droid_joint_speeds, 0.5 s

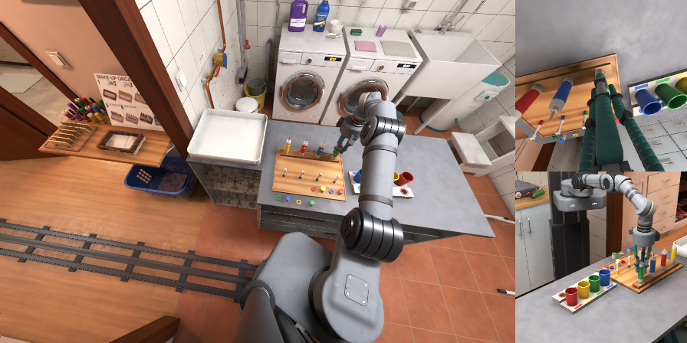R joints -10 -6 71 43 -22 78 -62, 703 174 99, 0 0 -100, 84 -55 0, 26. Torso joints 822. Base. Camera -6 207 839, 41 29 -87, 57 -82 0

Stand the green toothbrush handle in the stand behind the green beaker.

[0.02, 0.00, -0.15, 0.06, -0.04, 0.12, -0.06, 0.85, 0.000, 0.000, 0.000, 0.000]
